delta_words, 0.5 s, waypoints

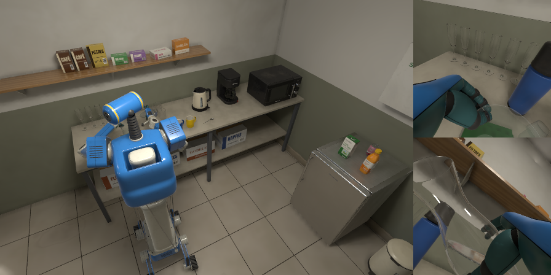R -539 1224 1736, -42 57 71, -11 -81 58, 95, tips 15 -11 123, 22 104 125, 4 96 127. L -742 1289 1628, 42 70 59, 90 -22 -38, 0, tips 15 -39 124, 21 -50 124, 4 -53 126. Base. Camera 1433, 1 66 75, 100 -1 0

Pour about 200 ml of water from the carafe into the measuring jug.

R near 2 tipaway 2 tipright 3 close 15t498522502i500480504m500485499 L up 1 near 1 tipaway 0t505471486i498518491m501513494
